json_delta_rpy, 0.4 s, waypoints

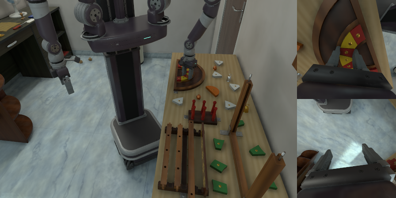R 152 -390 156, 0 0 -100, 98 21 0, 94. L 200 315 30, 0 -1 -100, -96 -29 0, 40. Base. Camera 1078 -322 745, -71 29 -65, 41 91 -4

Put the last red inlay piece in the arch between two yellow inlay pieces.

{"right": {"position": {"x": -0.4, "y": -0.5, "z": -0.3}}, "left": {"position": {"x": 0.6, "y": 0.0, "z": -1.1}, "rotation": {"roll": 0.2, "pitch": 0.2, "yaw": 0.3}, "grip": 0.58}, "base": {"forward": 0.1, "left": 0.0, "turn_left": 0.0}}
